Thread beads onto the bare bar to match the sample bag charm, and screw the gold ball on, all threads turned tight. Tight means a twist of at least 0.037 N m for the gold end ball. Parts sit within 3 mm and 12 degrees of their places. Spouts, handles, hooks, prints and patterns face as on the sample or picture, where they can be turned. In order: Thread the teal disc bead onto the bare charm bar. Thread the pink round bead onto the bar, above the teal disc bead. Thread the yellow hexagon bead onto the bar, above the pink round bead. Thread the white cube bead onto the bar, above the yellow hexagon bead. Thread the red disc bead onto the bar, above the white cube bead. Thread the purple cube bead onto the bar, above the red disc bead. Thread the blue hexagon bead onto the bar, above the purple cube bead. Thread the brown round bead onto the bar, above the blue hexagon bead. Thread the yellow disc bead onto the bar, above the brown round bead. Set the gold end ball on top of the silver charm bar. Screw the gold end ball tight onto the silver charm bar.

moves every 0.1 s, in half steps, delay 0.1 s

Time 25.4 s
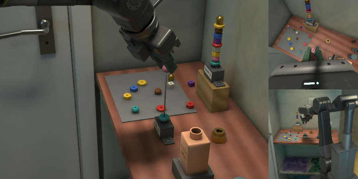C530 R520605457541582540570500428018e426522384

R498516499
R501524498
R501534498
R498546499
R498556499
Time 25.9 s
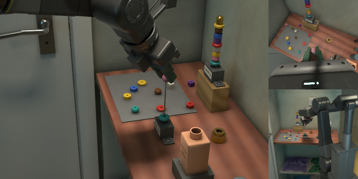C530 R520612457540582540570500428018e429524386

R498562499
R498562499
R497558497
R498548499
R498532499
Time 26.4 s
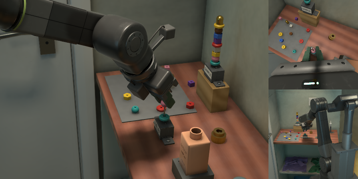C530 R520629457540582540570500428018e434527392

R498518499500500500513
hold
R498500499
hold
hold
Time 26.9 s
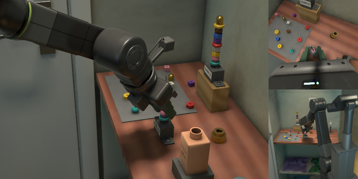C530 R520633457540583540570500428031e435527394

hold
R480492489
R462488487
R443488513496502505500
R436494548492506509500
R440500575490510510500
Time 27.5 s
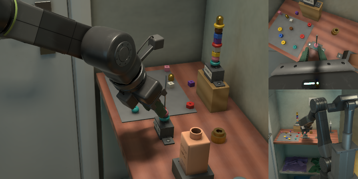C530 R511631459539584538569500428031e430525393

R451504586488510511500
R462508592489510514500
R467512592490510515500
R473514581493508512500
R480514566494504508500
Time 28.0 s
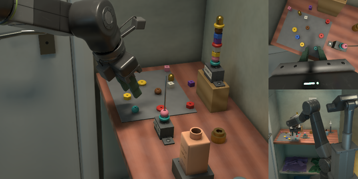C530 R500633483532592525562500421031e430532409

R488514544496502505500
R494512523497502503500
R497506507
R499500502
hold
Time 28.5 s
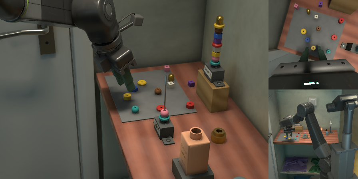C530 R497636492529593521560499420031e431536415

hold
hold
hold
R501498496
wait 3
R501508498
R503520500
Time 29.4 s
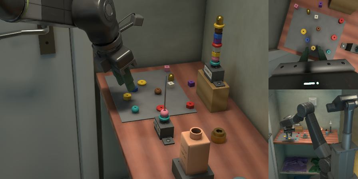C530 R497636491529593521560500420031e432536416

R504528501
R504528501503500500500
R503522500
R501514498500500500500
hold
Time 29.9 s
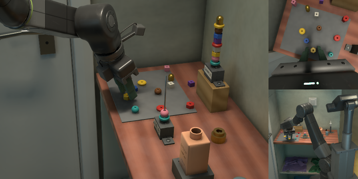C530 R499643492529593522560500420031e433538418

hold
R500498497500500500485
hold
hold
hold
hold
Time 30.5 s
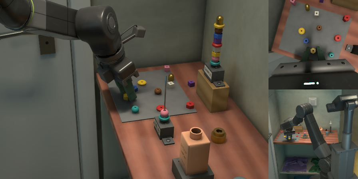C530 R499644492529593522560500420019e434539419

hold
R498498499500500500496
hold
hold
R500500497
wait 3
R502480494
R503460490
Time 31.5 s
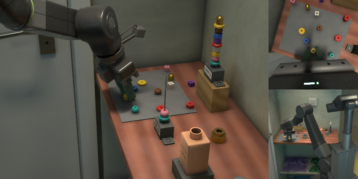C530 R499644492529593521560500420019e434539419

R512434476501506498500
R521418461501514498500
R531414448500520500500
R536420439500522500500
R540426432500524500500
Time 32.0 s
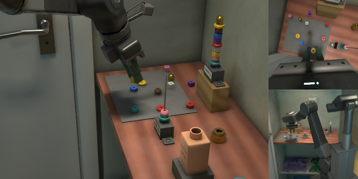C530 R505623481532593518549500413019e431531407

R542428429500526500500
R545432425500524500500
R543440424500522500500
R540450432500520500500
R532460444498516499500
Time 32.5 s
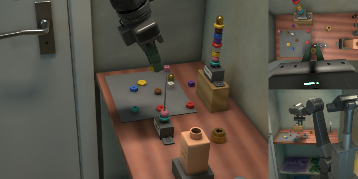C530 R516607464534593512531501405019e431527397

R523478459498510499500
R513492474
R506498487500502500500
hold
hold
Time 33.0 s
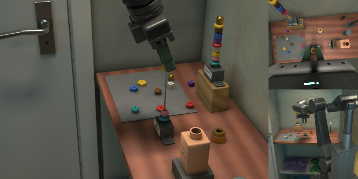C530 R521603456535593509524500403019e431526393

hold
hold
hold
R498500499
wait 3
R498508499
R497518500
R498520499
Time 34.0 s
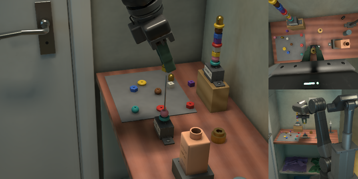C530 R521604456535593509524500403019e432526393

R498518499
R498528499
R498542499
R498556499
R498564496
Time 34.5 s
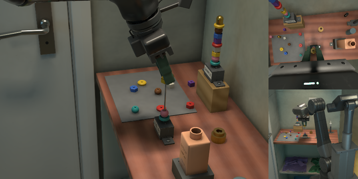C530 R521614456535593509524500403019e434528396

R500562497
R498556499
R498540499
R497522497500500500512
R497508497
